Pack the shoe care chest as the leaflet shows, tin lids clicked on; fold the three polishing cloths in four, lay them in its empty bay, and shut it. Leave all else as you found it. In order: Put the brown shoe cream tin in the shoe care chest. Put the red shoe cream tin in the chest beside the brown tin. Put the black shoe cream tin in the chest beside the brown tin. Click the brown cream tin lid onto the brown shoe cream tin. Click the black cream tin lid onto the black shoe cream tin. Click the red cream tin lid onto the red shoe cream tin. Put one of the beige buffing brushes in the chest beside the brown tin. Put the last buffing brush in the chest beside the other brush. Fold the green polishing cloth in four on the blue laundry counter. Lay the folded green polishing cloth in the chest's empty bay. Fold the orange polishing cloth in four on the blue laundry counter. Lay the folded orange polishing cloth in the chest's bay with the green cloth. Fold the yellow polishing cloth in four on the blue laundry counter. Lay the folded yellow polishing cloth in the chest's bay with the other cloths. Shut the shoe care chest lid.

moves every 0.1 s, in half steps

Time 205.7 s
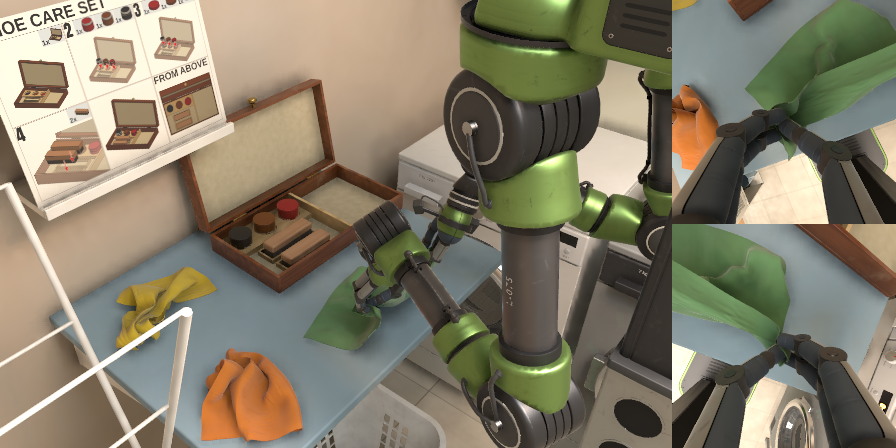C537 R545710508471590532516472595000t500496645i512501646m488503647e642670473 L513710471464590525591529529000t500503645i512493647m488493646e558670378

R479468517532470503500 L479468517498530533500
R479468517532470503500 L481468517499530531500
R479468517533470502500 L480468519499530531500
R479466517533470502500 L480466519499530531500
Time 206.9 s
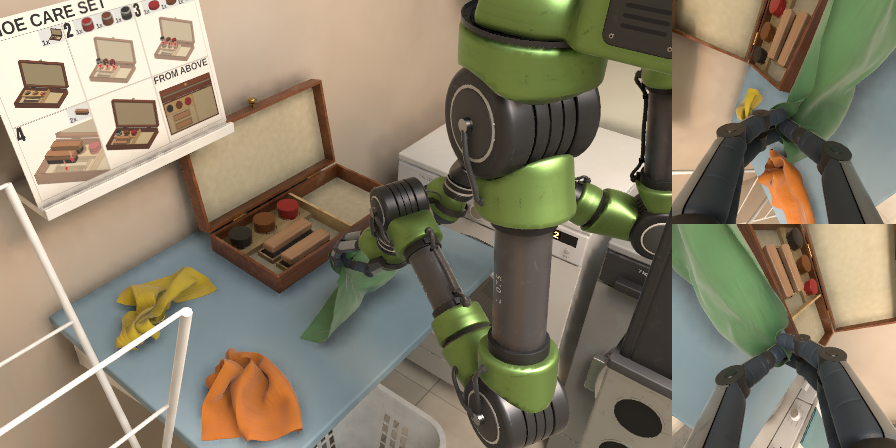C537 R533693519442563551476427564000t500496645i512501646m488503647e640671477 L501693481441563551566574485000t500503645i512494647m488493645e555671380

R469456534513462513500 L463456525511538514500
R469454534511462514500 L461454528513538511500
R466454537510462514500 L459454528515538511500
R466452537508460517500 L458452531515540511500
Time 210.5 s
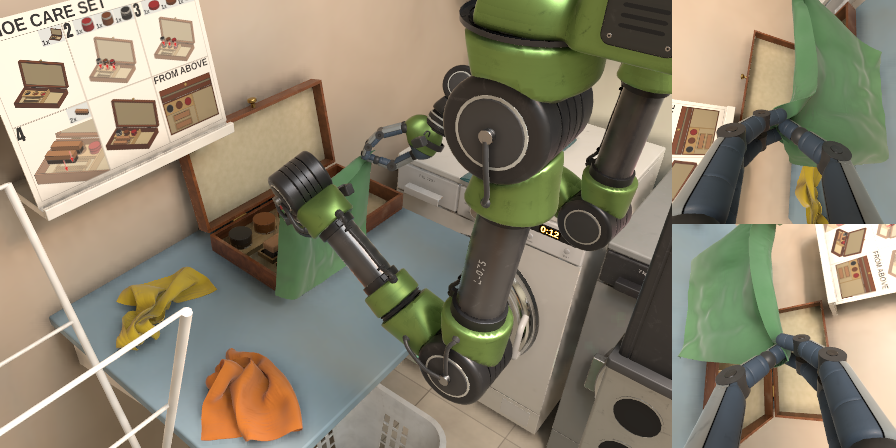C537 R515669537407537505466411530000t500496645i512500645m488503647e615674486 L481669497482537591534589470000t500503645i512495647m488493646e543674403

hold
hold
hold
hold
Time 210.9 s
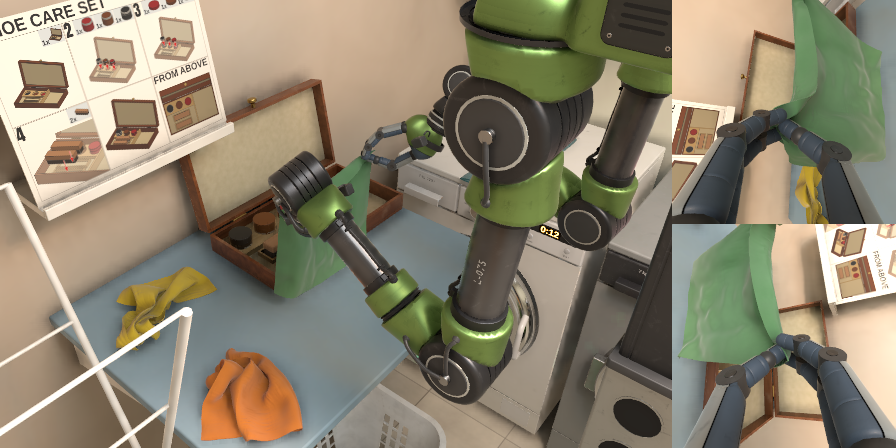C537 R515669537407537505466411530000t500496645i512500645m488503647e615674486 L481669497482537591534589470000t500503645i512495647m488493646e543674403

hold
hold
R500502500 L500504500
R498508500 L499508502
R493518506 L493518506500502500500
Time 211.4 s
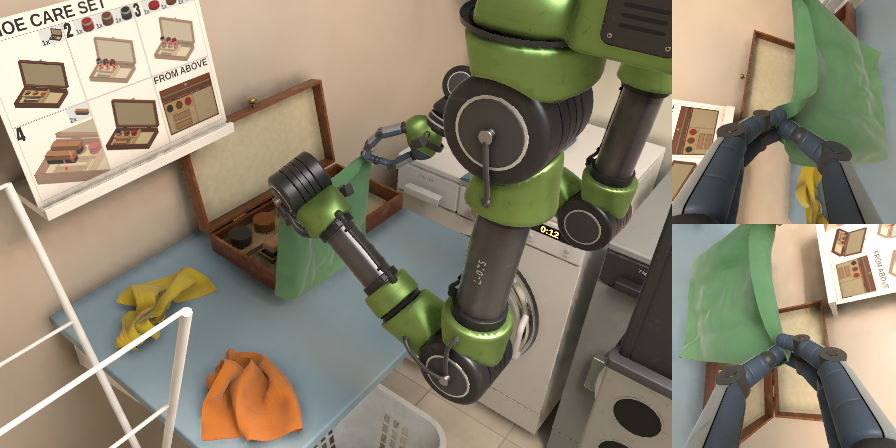C537 R515670537407537505466411530000t500496645i512500645m488503647e615674486 L481670498482537591534589471000t500503645i512495647m488493646e543674403

R490526509 L490526509500502498500
R488534509498500499500 L488534511
R491540506 L492538508497500497500
R500542498497498497500 L500542500
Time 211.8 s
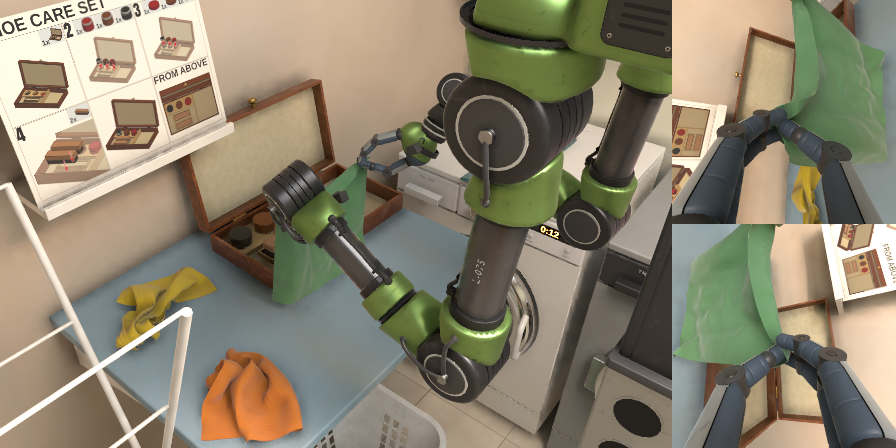C537 R513675538408538505465411531000t500496645i512500645m488503647e615674487 L479675499484538591535589470000t500503645i512494647m488493646e542674403

R510542489497498497500 L510542491495500497500
R521540483497500497500 L521540483
R527540477497500497500 L525540477497500497500
R531540474497500495500 L529538475497500497500
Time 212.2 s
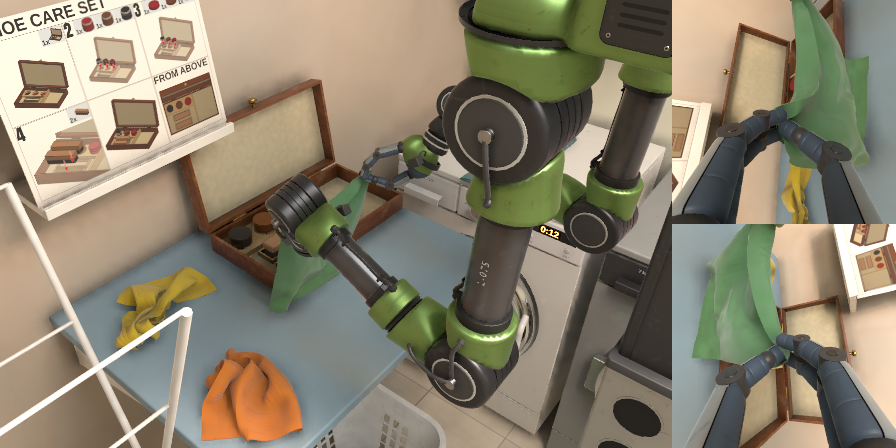C537 R515682536408540504463413532000t500496645i512500645m488503647e618674484 L481682498484540590536587468000t500503645i512494647m488493646e546674400

R530538472497500495500 L530540472495500495500
R530540472497500495500 L532540472495500495500
R532542470497500495500 L532542470495500495500
R534540469497500495500 L534540469
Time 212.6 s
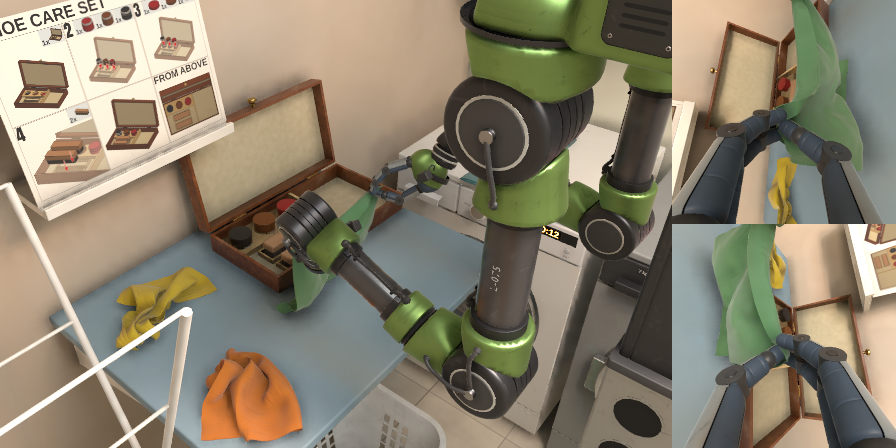C537 R520689532410543503461414534000t500496645i512500645m488503647e623674479 L486689493485543589539585466000t500503645i512494647m488493646e551673396

R537538466497500495500 L537540466495498497500
R539538466497500495500 L539538466495498495500
R541538466497502495500 L541538466495498495500
R541538466497502495500 L539536466495498495500
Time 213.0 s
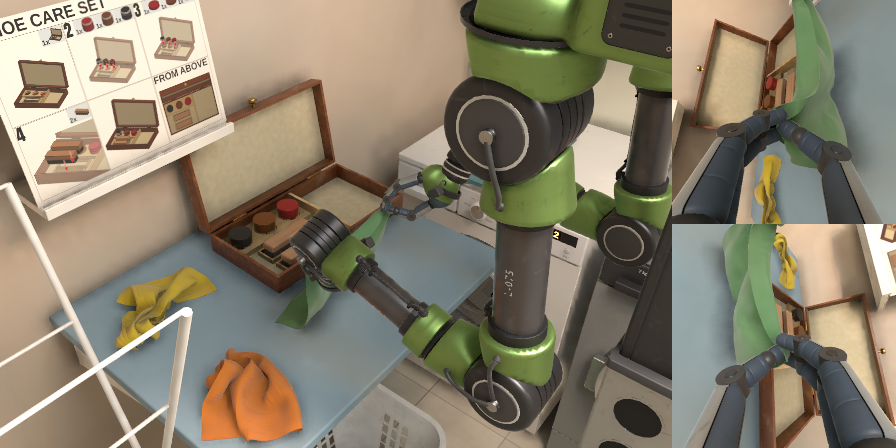C537 R526696527411545502458416536000t500496645i512500645m488503647e629673473 L492696488486545588541583464000t500503645i512494647m488493646e557673391

R539538464497502495500 L541538464
R539536464497502495500 L541536464495498497500
R539536464497502495500 L541538464495500497500
R541538464497502495500 L541536466495498495500
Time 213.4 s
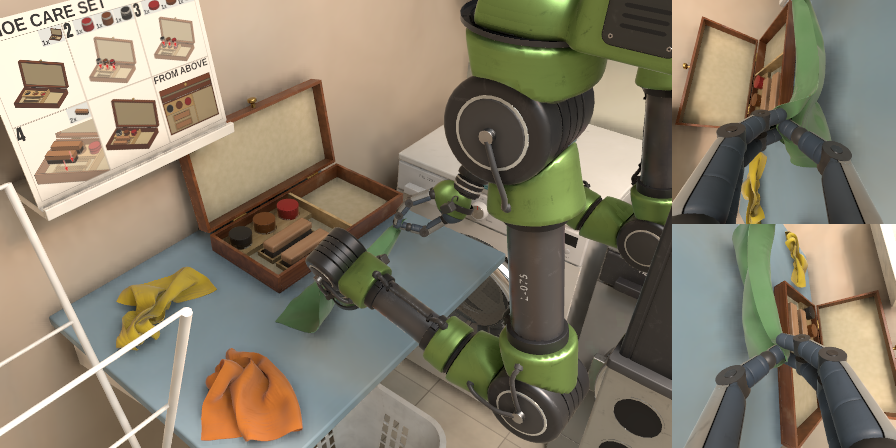C537 R532702522412548503456418538000t500496645i512500645m488503647e636671467 L498702483486548587543582462000t500503645i512494647m488493646e564671385

R541538464497500495500 L541538466495498495500
R539534466497500495500 L541534466495498495500
R539530466497502495500 L539532466495498497500
R539526466496502493500 L539526466493498496500
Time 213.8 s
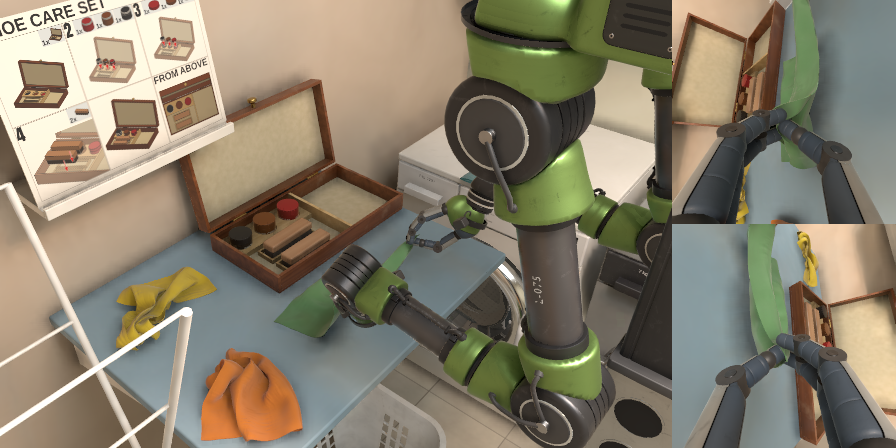C537 R539708515414551502454421540000t500496645i512500645m488503647e641668462 L505709476486551585546579460000t500503645i512494647m488493646e570668379

R541524464496504491500 L539524466491498496500
R541522464495504489500 L541520464490496494500
R541520464495504489500 L541520464490496494500
R537516465496504491500 L539518466490496494500
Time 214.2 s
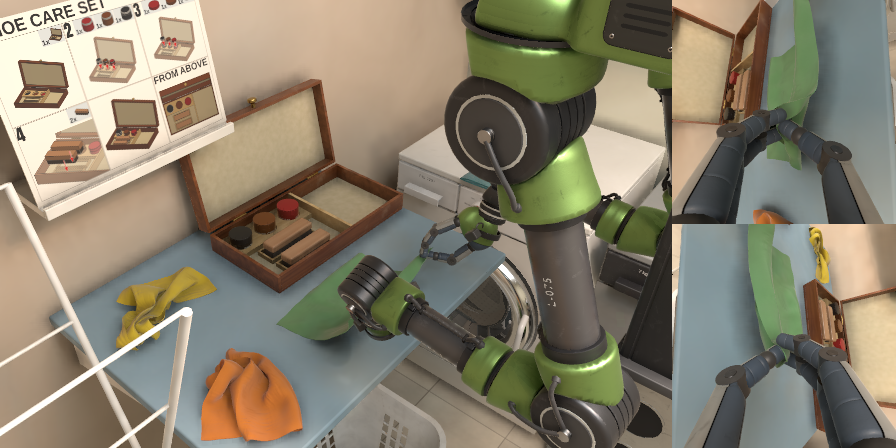C537 R546713509417556503450424543000t500496645i512501645m488503647e647665458 L512713471486556582549576457000t500503645i512494647m488493646e574665374

R534514469496504491500 L534514471490496494500
R527512475496502493500 L527510477
R519508483497502495500 L519508483495498497500
hold
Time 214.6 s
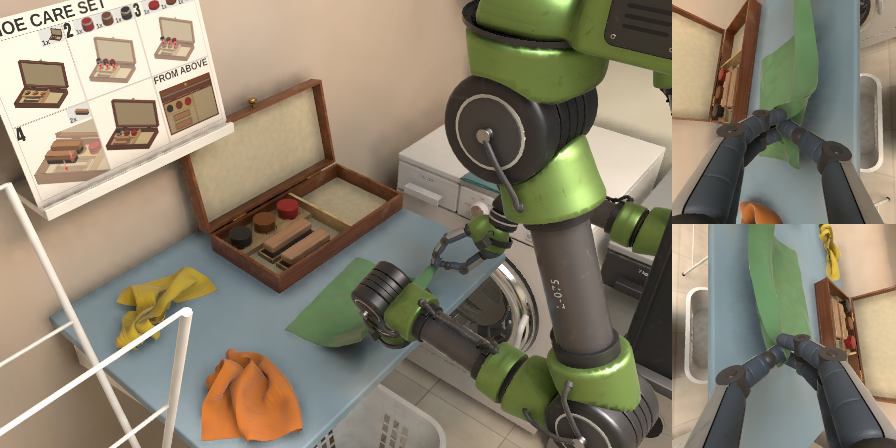C537 R551715505420560503448427545000t500497645i512501645m488503647e652663455 L517715466486560579552572455000t500503645i512494647m488493646e577663370

L503502497
R500500500 L502500500
hold
hold
R496498501498502499500 L498500500500498498500
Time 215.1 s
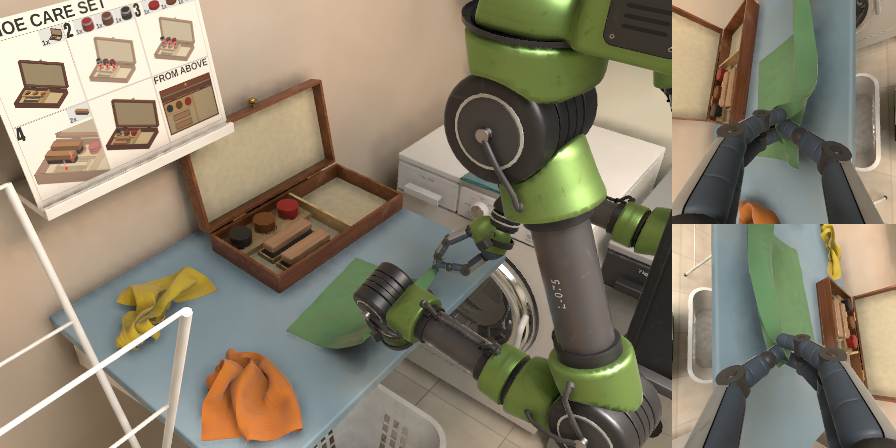C537 R551715504420560503448428546000t500497645i512501646m488503647e652663455 L518715466486560579552572454000t500503645i512494647m488493646e577663369

R491498504495506497500 L495500503497494495500
R482496510492512492500 L489502507493486489500
R475496514487518489500 L484502510488478484500
R467494518484522485500 L480504511485472481500
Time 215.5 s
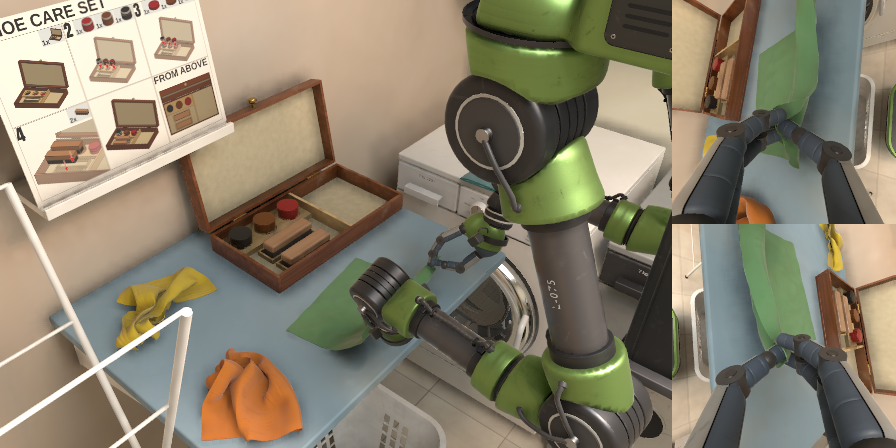C537 R548714506423564506448433553000t500497645i512501646m488503647e650665458 L516715467483564575560567456000t500503645i512494647m488493646e575664371

R464492521482526484500 L478504511485470479500
R460492522479528482500 L477504514485468479500
R460492524479530480500m500474484 L477502514484468477500
R458492524479530480500 L475502514482466476500
